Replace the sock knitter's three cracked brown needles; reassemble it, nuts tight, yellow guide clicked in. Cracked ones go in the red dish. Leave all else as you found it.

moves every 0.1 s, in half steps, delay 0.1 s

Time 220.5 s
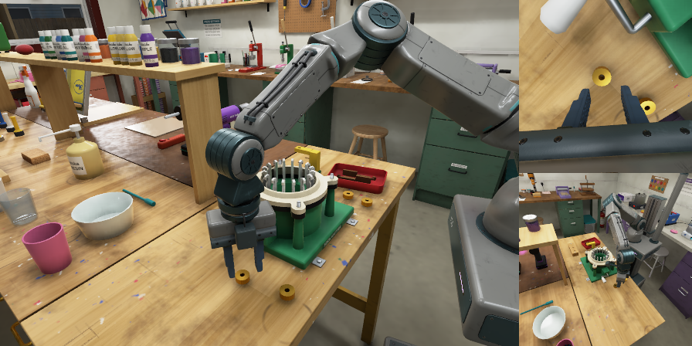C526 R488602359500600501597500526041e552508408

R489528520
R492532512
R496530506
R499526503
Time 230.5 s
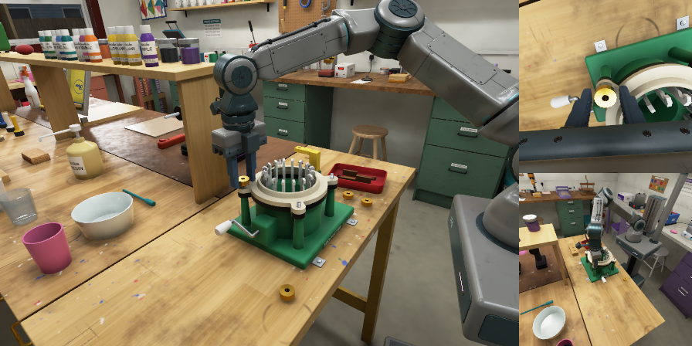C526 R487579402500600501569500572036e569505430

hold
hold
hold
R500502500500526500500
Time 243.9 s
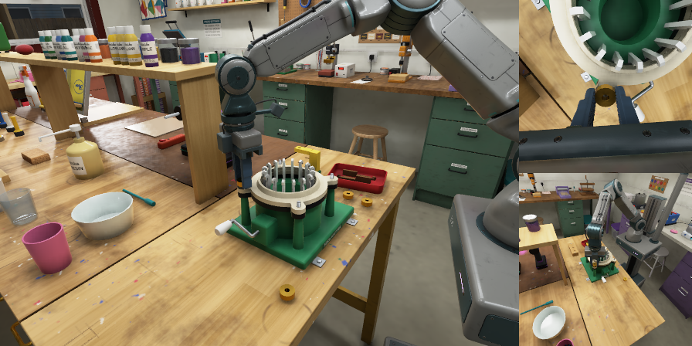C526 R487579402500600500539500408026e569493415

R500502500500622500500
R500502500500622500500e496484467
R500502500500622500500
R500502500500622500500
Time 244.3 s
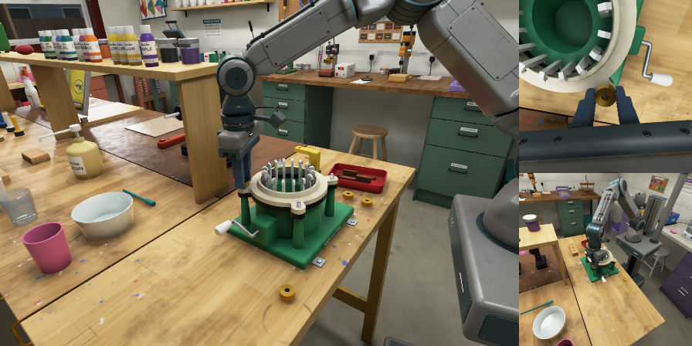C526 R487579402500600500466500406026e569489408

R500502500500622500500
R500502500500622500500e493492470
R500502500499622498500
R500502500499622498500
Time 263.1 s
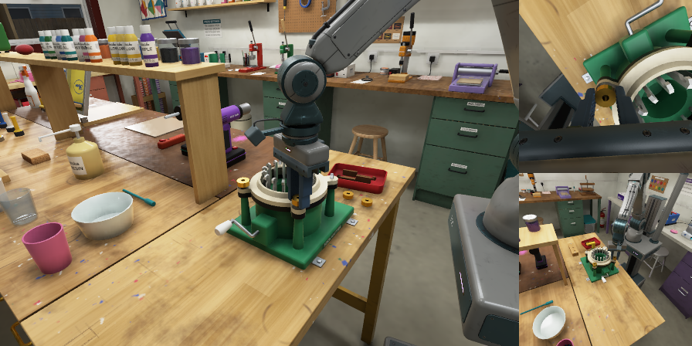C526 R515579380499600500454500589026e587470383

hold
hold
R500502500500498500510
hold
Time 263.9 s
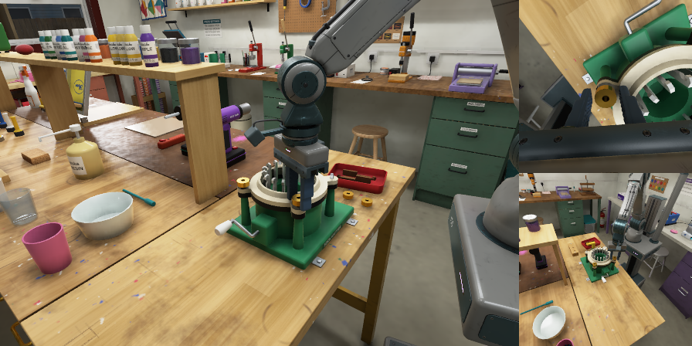C526 R515579380499600500455500589036e587470383

R500500500500390500500
R501500502500378500500
R500500500500376500500
R500500500500374500500
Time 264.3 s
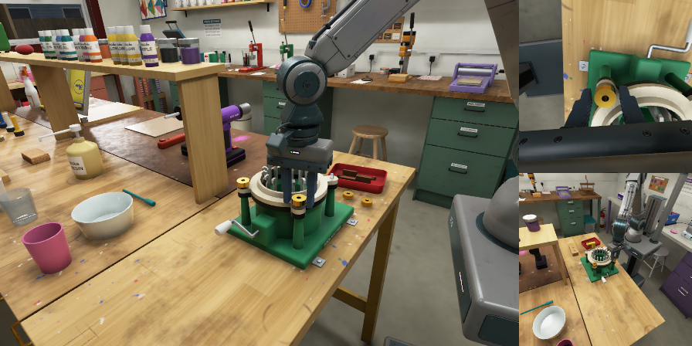C526 R515579380499600500410499544036e587471387

R501500502500374500500
R500498500500374500500e498508536
R500498500499374498500
R498500501499374498500
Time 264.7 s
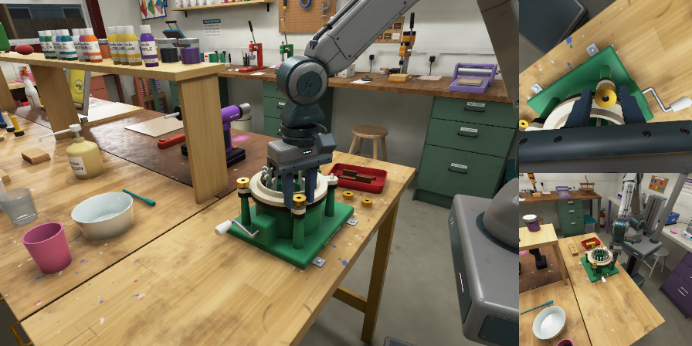C526 R515579380499600501414500449036e587472392

R500502500500376500500
R502500499500376500500e501514541
R503500501500374500500
R501500502500374500500
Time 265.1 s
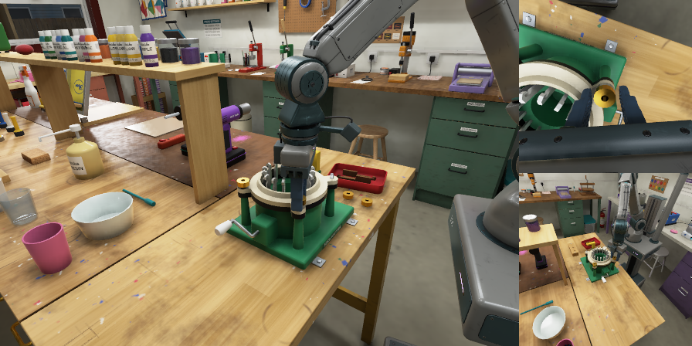C526 R515579380500600501483501401036e587474400

R500500500500374500500
R499500498500376500500e494528555
R498500501500376500500
R499500503500376500500
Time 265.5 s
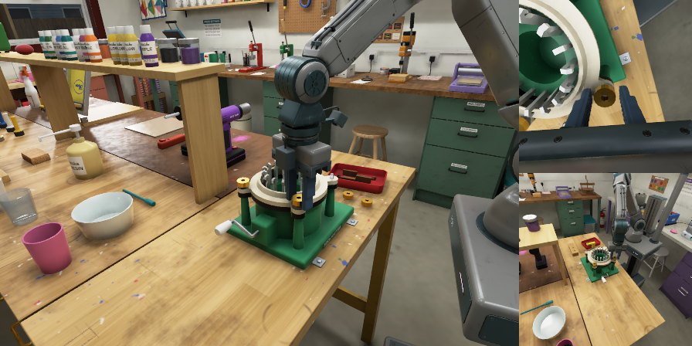C526 R515580380500600501565501424036e586478410

R500500500500374500500
R501500497500374500500e490544557
R500500500500374500500
R501500502500376500500
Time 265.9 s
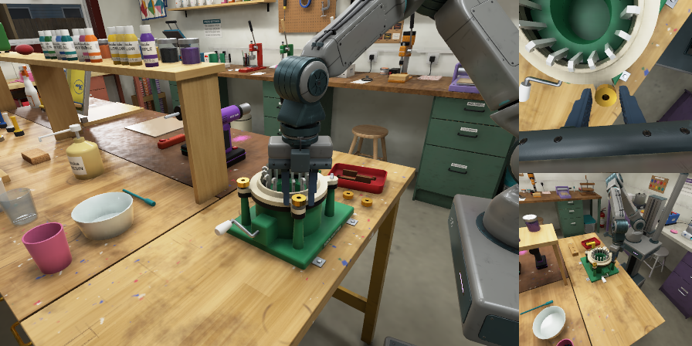C526 R515580380500600501600500502036e585486421

R500500500500376500500e485552550
R502500499500374500500
R500500500500374500500
R500500500500374500500e485556540
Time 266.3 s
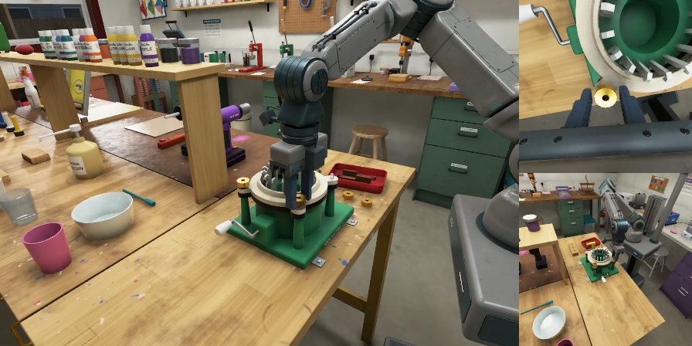C526 R515580380500600500563500578036e582496432

R500500500500376500500
R500500500500376500500
R500500500500392500500e485548526
R499500498500420500500
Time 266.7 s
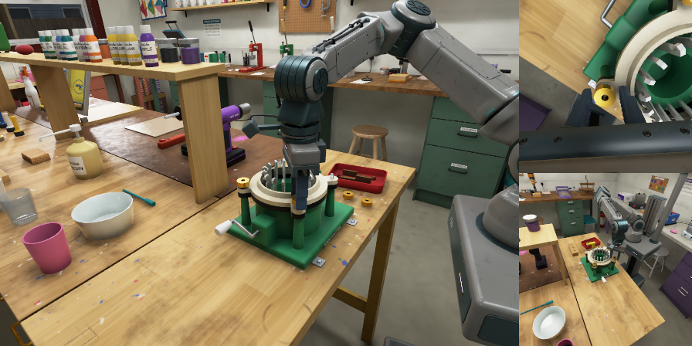C526 R515579380500600501482499598036e580507439

R500502500500454500464
R502500499500480500500
R502500499
hold
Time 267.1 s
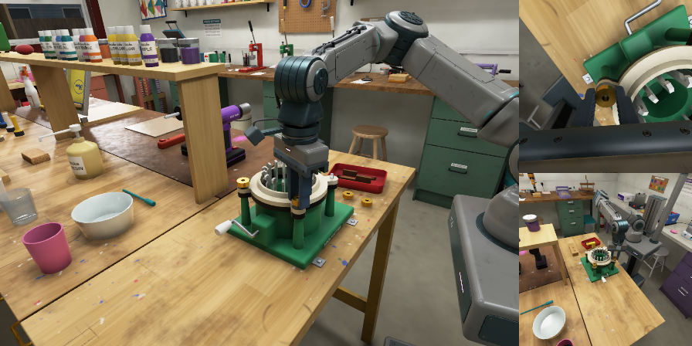C526 R515580380500600500454500589026e578512441

R501500502500528500500
R500500500500576500500e509470485
R502500499500612500500
R502500499500626500500
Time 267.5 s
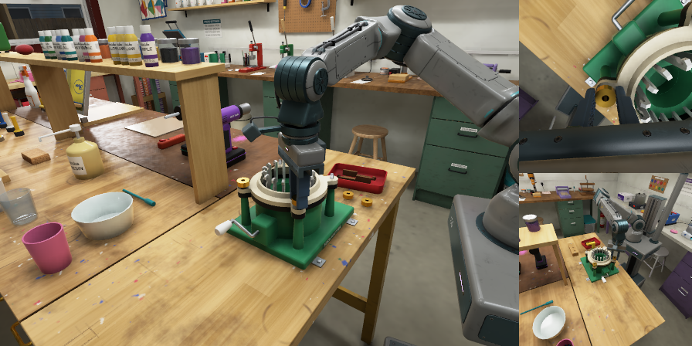C526 R515580380500600500485500599026e579509440

R502500499500628500500e515444465
R502500499500630500500
R502500499500630500500
R502500499500630500500e514446452
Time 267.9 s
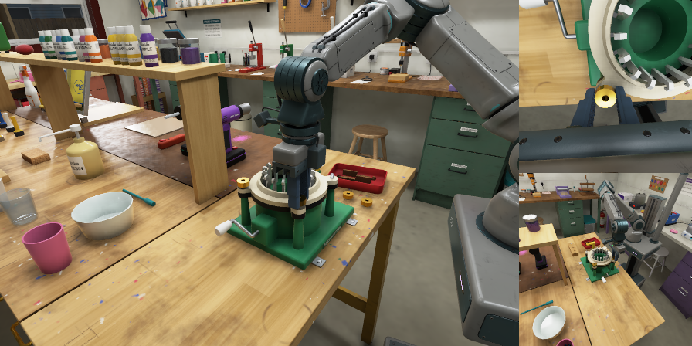C526 R515580380500600501568500574026e582498433

R502500499500628500500
R502500499500628500500
R500500500500628500500e511454445
R500500500500630500500
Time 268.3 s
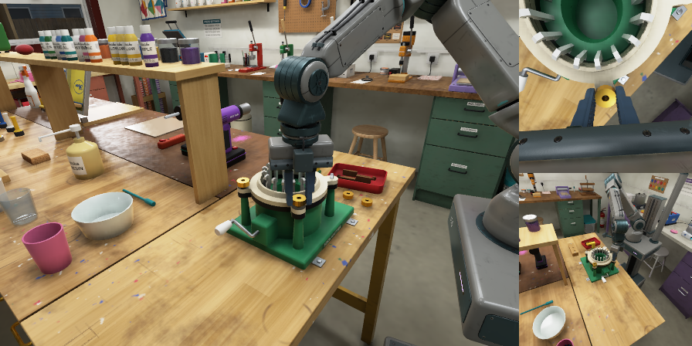C526 R515580380500600501600500493026e585487423

R500500500500630500500
R500500500500628500500e506466445
R500500500500628500500
R500500500500628500500
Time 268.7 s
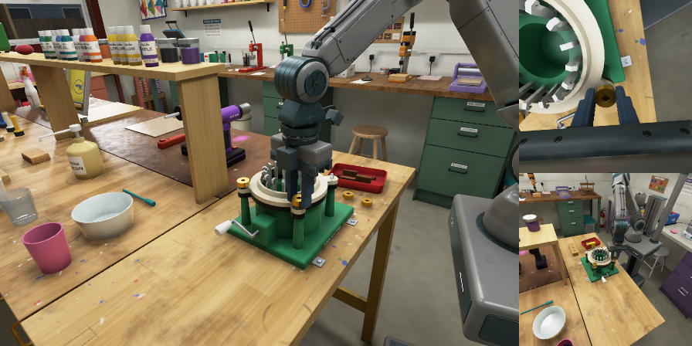C526 R516580380500600501557501418026e586479411

R500500500500630500500e503478451
R500500500500628500500
R500500500500628500500
R500500500500628500500
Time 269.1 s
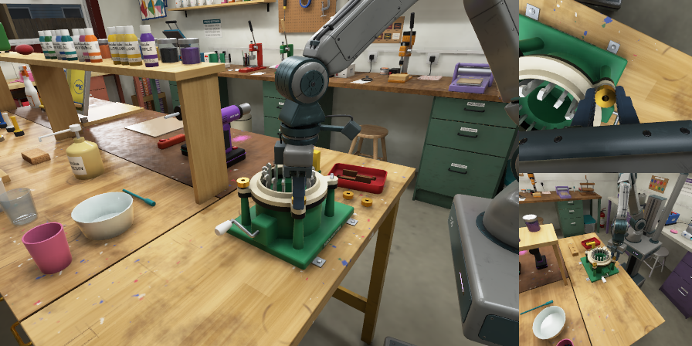C526 R515579380500600501471501404026e587474401

R500500500500630500500e500490465
R499500503500630500500
R499500503500628500500
R500500500500628500500
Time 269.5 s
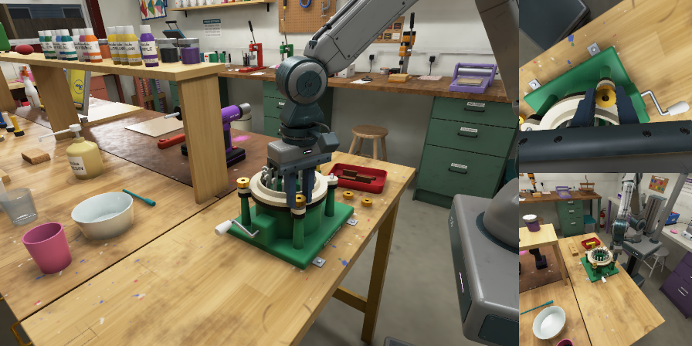C526 R515579380500600500407500463026e587472393

R501500502500628500500e501494473
R501500502500630500500
R501500502500630500500
R501500502500628500500
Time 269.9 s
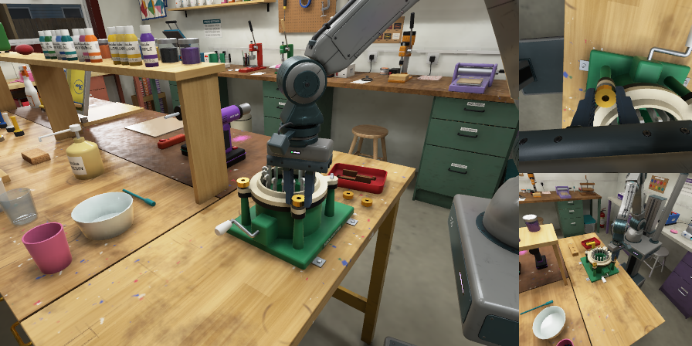C526 R515579380499600500413500550026e587471387

R501500502500602500500
R501500502500554500500
hold
hold
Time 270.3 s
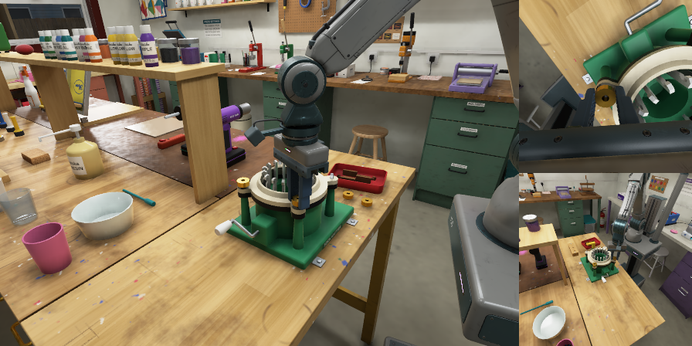C526 R515579380499600500454500589026e587470383

R501500502500500500510
hold
hold
hold
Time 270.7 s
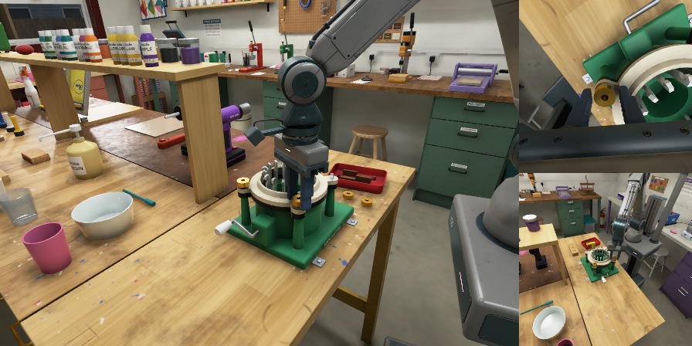C526 R515579380499600500455500589036e587470383

R501500497500490500500
R500500500500450500500e500502515
R500500500500406500500
R500500500500382500500
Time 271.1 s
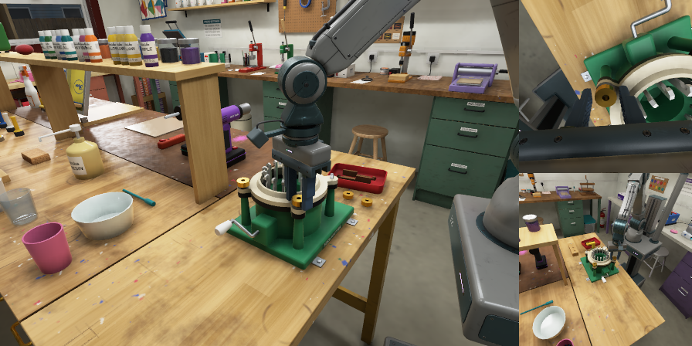C526 R515579380499600500437500577036e587470384

R500498500500376500500
R500500500500374500500e500506530
R500500500500374500500
R500500500500374500500
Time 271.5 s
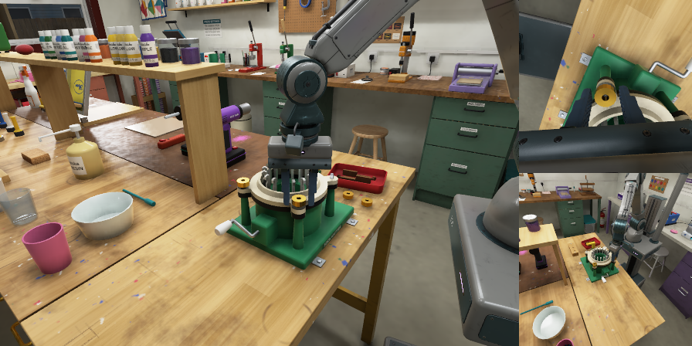C526 R515579380500600500400500502036e587471389

R500500500500374500500
R500500500500374500500e499510538
R501500502500376500500
R501500502500376500500
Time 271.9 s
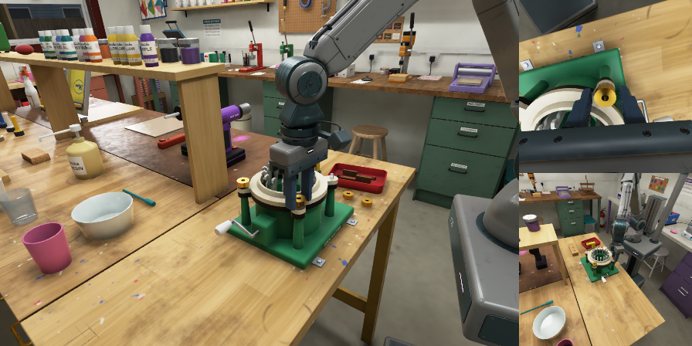C526 R515579380500600500435500424036e587472395

R500500500500374500500
R500500500500374500500e497520547
R500500500500374500500
R500500500500376500500
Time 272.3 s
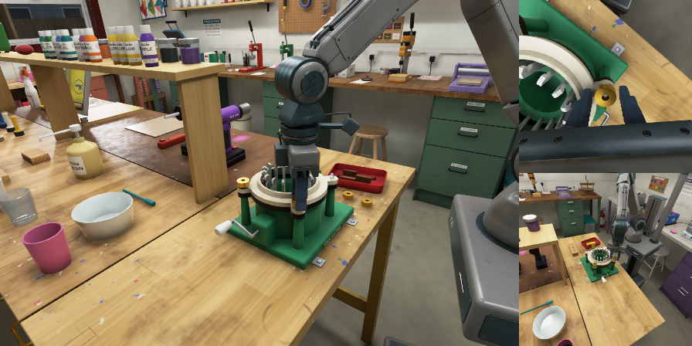C526 R515579380500600501516501401036e587475403

R500500500500376500500e493528553
R500500500500374500500
R501500502500374500500
R500500500500374500500e489542555
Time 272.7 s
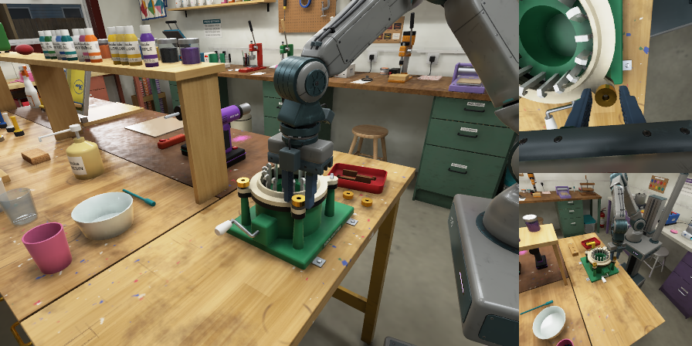C526 R515580380500600500580500440036e586481414

R499500498500376500500
R500502500500376500500
R502500499500374500500e488550551
R502500499500374500500
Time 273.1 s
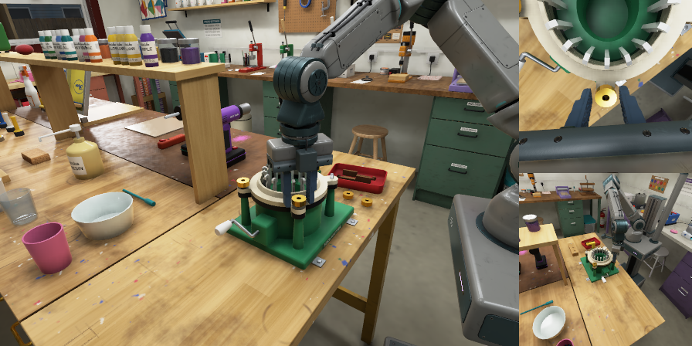C526 R515580380500600501594500534036e584489425

R498500501500376500500
R500502500500376500500e484556542
R500500500500374500500
R501500502500374500500
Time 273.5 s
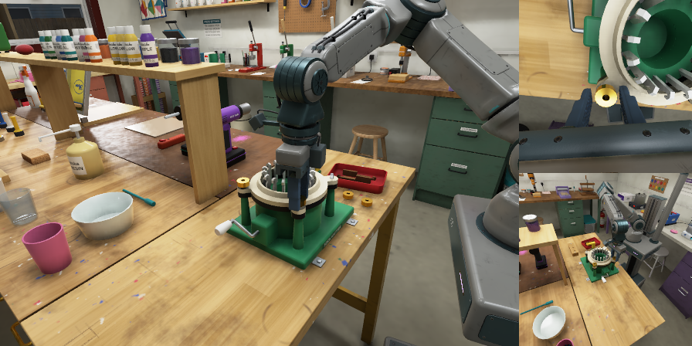C526 R515580380500600501535499594036e581500434

R500500500500380500500e485554531
R501502497500406500500
R500502500500438500464
R500500500500468500500
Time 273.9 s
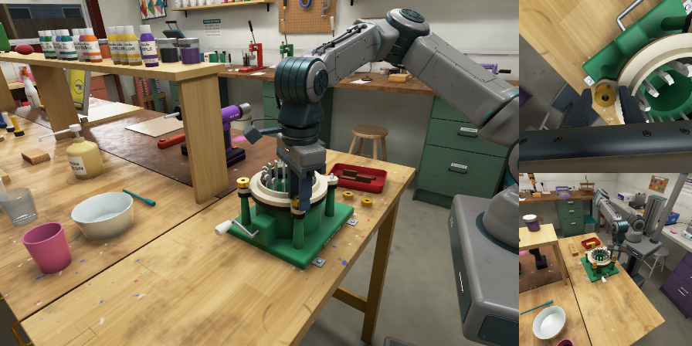C526 R515580380500600501462499593036e578510441

hold
hold
R500498500500510500500
R500498500500550500500
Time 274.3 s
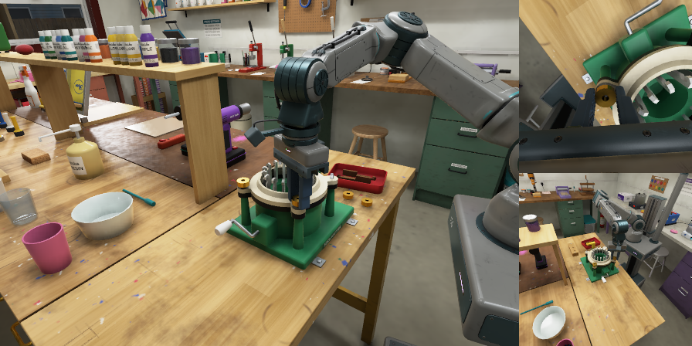C526 R515580380500600501454499589026e578512441

R500500500500596500500e511460480
R500500500500624500500
R500500500500630500500e516446467
R500500500500628500500
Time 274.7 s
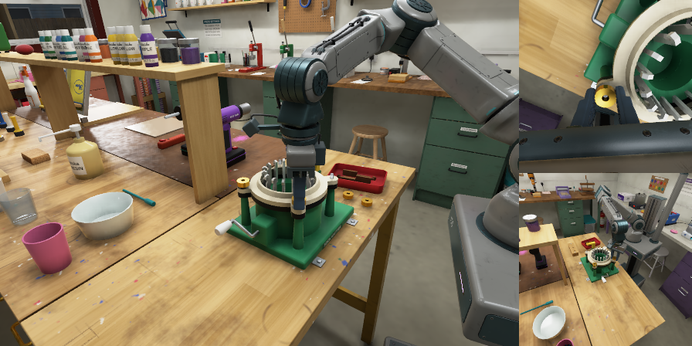C526 R515580380500600501518499598026e580505438

R500500500500628500500
R500500500500628500500e514446457
R500500500500630500500
R500500500500630500500
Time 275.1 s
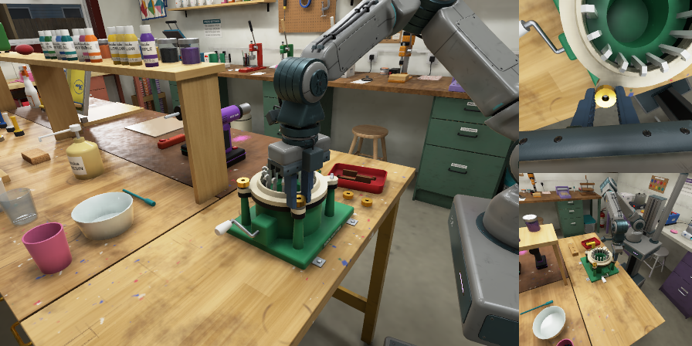C526 R515580380500600500582500557026e583494430

R500500500502628499500e511452445
R500500500502628499500
R500500500502628499500
R500500500500630500500e508464444
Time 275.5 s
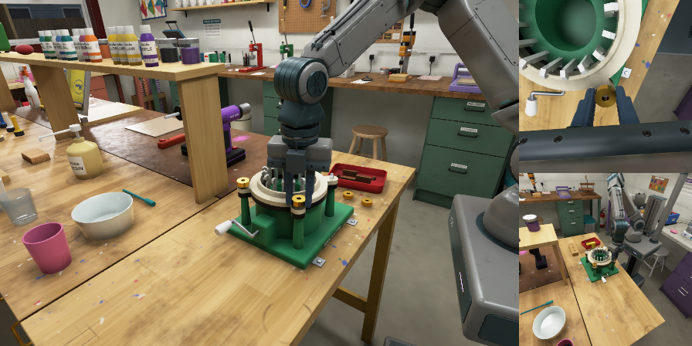C526 R515580380500600500592500460026e585484419

R500500500500628500500
R500500500500628500500
R500500500502628499500e504476448
R500500500502628499500
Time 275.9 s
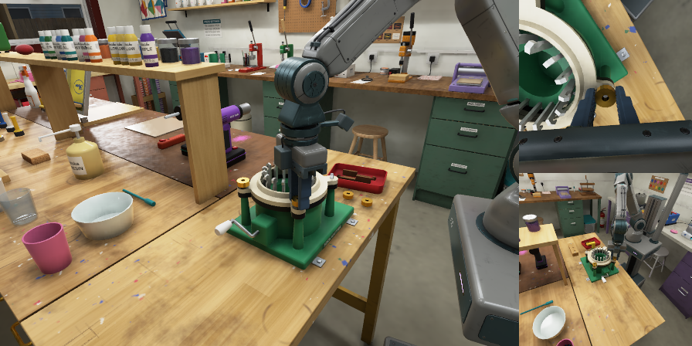C526 R515580380500600500526500404026e586477407

R500500500500628500500
R500500500500630500500e501484458
R500500500500630500500
R500500500500628500500
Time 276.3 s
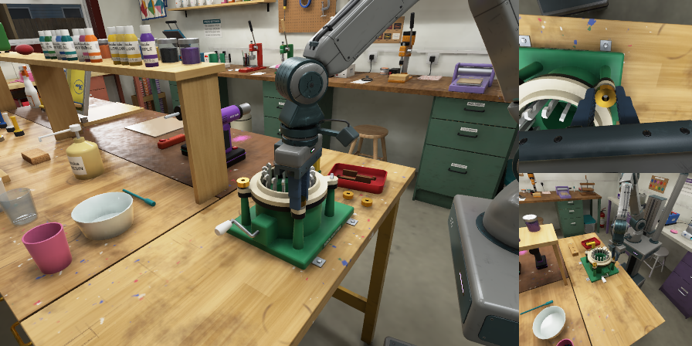C526 R515580380500600500441500420026e587473398

R500500500500628500500
R500500500500628500500e499494472
R500500500500628500500
R500500500500630500500
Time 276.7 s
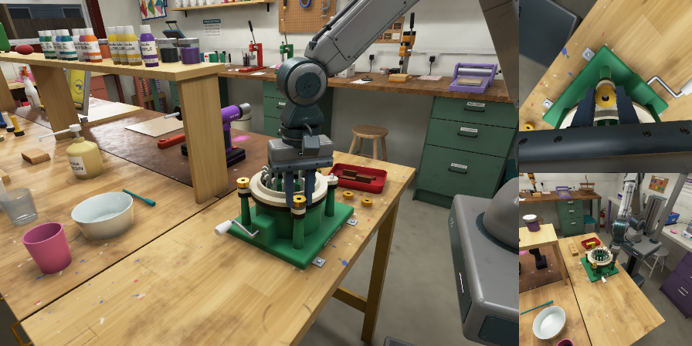C526 R515580380499600500400499496026e587471391

R500500500500630500500
R500500500500628500500
R500498500500620500500e499498483
R500498500500580500500
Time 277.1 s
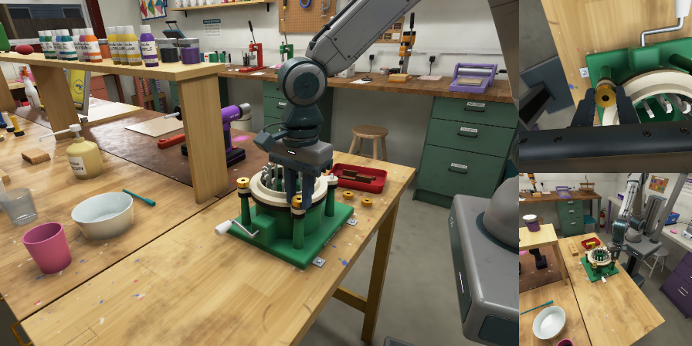C526 R515580380499600500426499568026e587470385

hold
hold
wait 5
R500496500500500500510
hold
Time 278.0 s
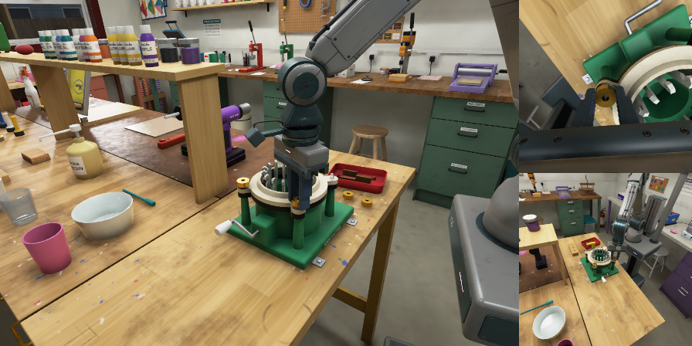C526 R515580380499600500454499589026e587470384

hold
hold
R500502500499474498500
R502502499499428498500
